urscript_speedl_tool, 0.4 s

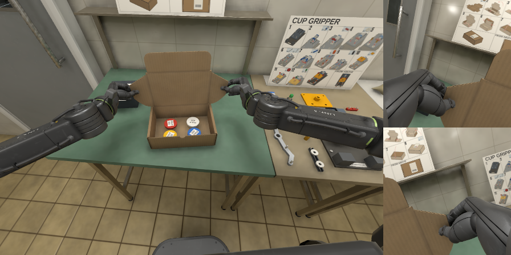R 114 341 462, -72 46 52, 49 -19 85, 0, tips 14 34 104, 18 43 106, 7 43 104, -12 42 103, -24 40 92. L -192 342 441, 64 46 61, 60 18 -78, 0, tips 13 -34 104, 18 -43 106, 2 -43 104, -10 -43 102, -23 -40 92. Base. Camera 1358, 0 77 63, 100 0 0

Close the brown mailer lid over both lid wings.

speedl(in_tool([0.012, -0.053, -0.002, -0.42, 0.06, 0.19]), a=5) # right
rq_move(255) # right
set_thumb([0.000, 0.000, 0.000]) # right
set_index([0.000, 0.000, 0.000]) # right
set_middle([0.000, 0.000, 0.000]) # right
set_ring([0.000, 0.000, 0.000]) # right
set_little([0.000, 0.000, 0.000]) # right
speedl(in_tool([0.010, 0.051, -0.001, 0.44, 0.04, -0.19]), a=5) # left
rq_move(254) # left
set_thumb([0.000, 0.000, 0.000]) # left
set_index([0.000, 0.000, 0.000]) # left
set_middle([0.000, 0.000, 0.000]) # left
set_ring([0.000, 0.000, 0.000]) # left
set_little([0.000, 0.000, 0.000]) # left
set_base([0.000, 0.000, 0.000])
